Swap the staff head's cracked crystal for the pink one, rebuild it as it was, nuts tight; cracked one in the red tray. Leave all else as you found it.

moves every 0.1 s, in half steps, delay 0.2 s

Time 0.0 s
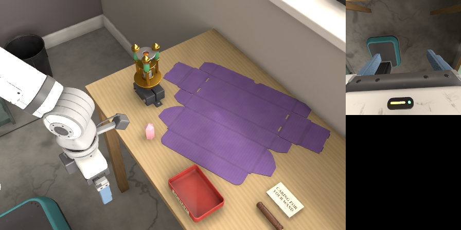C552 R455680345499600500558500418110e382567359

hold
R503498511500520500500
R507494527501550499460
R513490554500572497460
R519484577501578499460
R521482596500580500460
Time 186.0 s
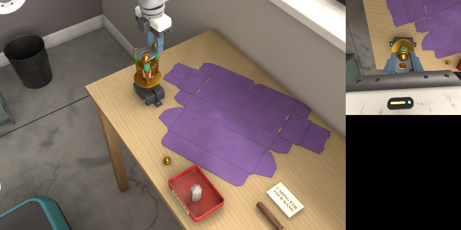C552 R485687462500600500573500432032e413600411

R500500500497382500500
R499500501500382500500
R500498500500382500500
R500500497499382499500
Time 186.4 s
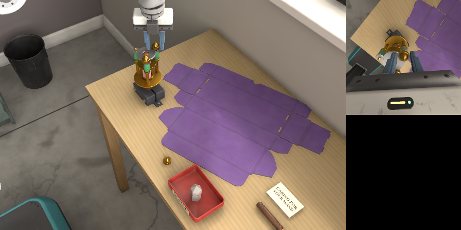C552 R485687462500600500598500518032e413600411

R500500500499382499500
R499500501500382500500
R500498500500382500500
R501500499499382499500
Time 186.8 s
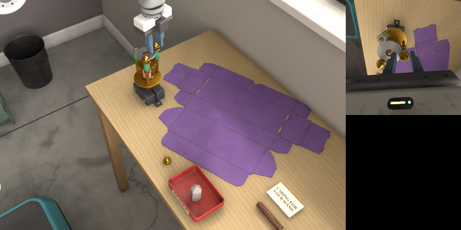C552 R485687462500600500552500585032e413600411

R499498499499380499500
R499500501500396500485
R500500500500474500500
R501500499500560500500
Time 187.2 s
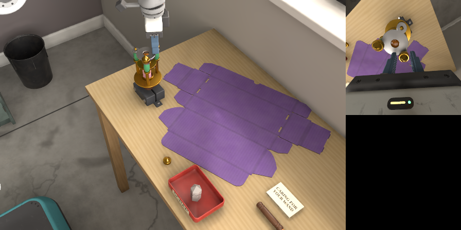C552 R485687462500600500482500598032e413600411

R500500497501608501500
R500500497501618501500
R500500497500620500500
R500500497500620500504
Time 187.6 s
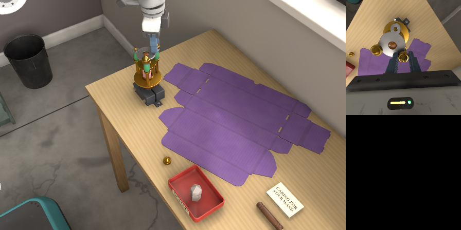C552 R485687462500600500531500595024e413600411

R499500496501620501500
R499500496501620501500
R499500496501620501500
R497500494500620500500
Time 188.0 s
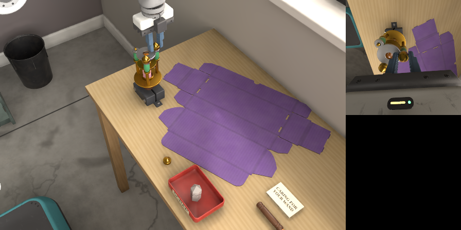C552 R485688463500600501591500541024e413600411

R497500494499620501500
R497500494500620503500
R497500494501618501500
R496500496501618501500
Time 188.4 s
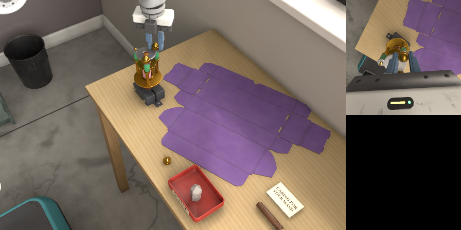C552 R486688463501600500595499469024e413600411

R496500496500620503500
R496500496501620504500
R494500497503620503500
R494500497501620501500
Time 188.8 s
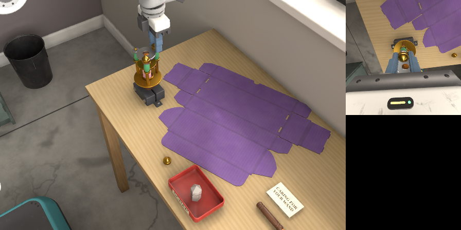C552 R486688462501600500541499409024e413600411

R494498497501620501500
R494498497503618503500
R494498497503618503500
R496498499501620501500
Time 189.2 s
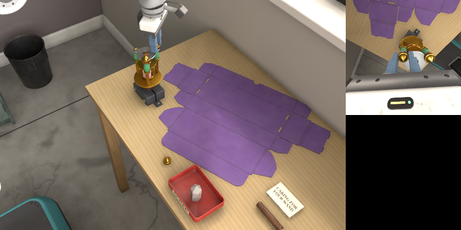C552 R486688462501600500451500413024e413600411

R496498499501620501500
R496498499501620501500
R496498499501618501500
R497498500501618501500
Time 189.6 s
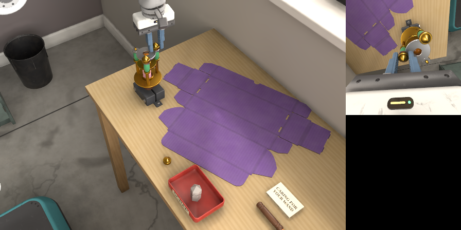C552 R486688462500600500405500468024e413600411

R497498500501620501500
R497498500503612500500
R497498500503572500500
R499498499501530501500
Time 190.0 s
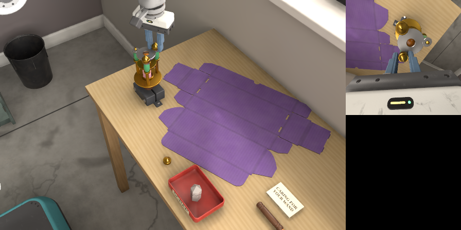C552 R485688462500600499413500549024e413600411

hold
hold
R499498499500452500514
R499498499500406500508
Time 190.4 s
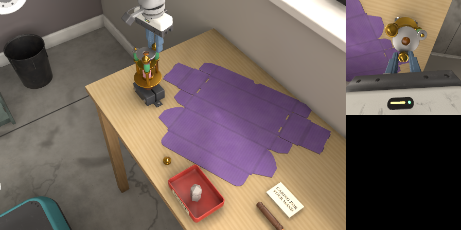C552 R485688462500600500426500567024e413600411

R499498499500384500500
R500498500500382500500
R500500500499380499500
R500500500499380499500
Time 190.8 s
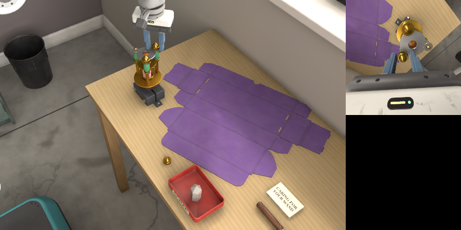C552 R485687462500600500401500512032e413600411

R499500501499382499500
R500500500500382500500
R500500500500382500500
R499500499499382499500
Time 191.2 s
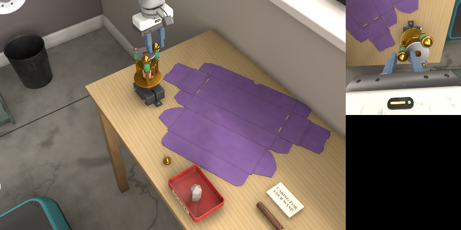C552 R485688462500600500425500434032e413600411

R500498500499382499500
R500500500499382499500
R500500500500382500500
R499500499499382499500
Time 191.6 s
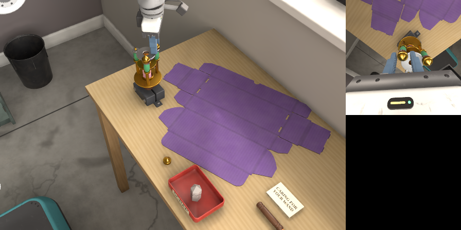C552 R485688462500600500509500400032e413600411

R500498500499382499500
R500498500499382499500
R500500500497382500500
R499500499499382499500
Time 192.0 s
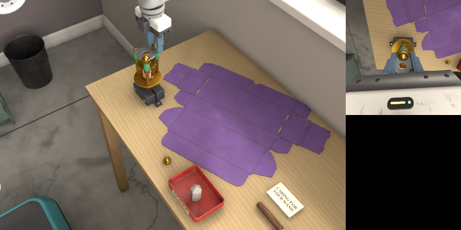C552 R485688462500600500573500432032e413600411

R499500501500382500500
R500498500500382500500
R500500500499382499500
R500500500499380499500
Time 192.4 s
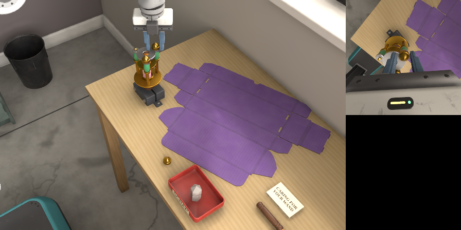C552 R485688462500600500598500518032e413600411

R499498499499380499500
R500498500499382499500
R500500500500382500500
R500500500500382500500
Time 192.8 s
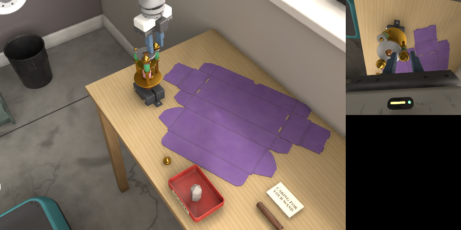C552 R485688462500600500561500580032e413600411

R500500500500382500500
R499498499499398499485
R499500499500474500500
R500500500500558500500
